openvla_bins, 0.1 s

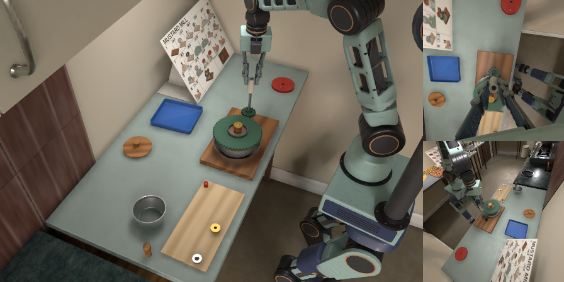R 136 -214 1342, -1 69 72, 100 3 -2, 22. Base. Camera 1070, 0 -70 -72

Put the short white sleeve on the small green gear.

128 137 137 128 128 128 0 128 128 128
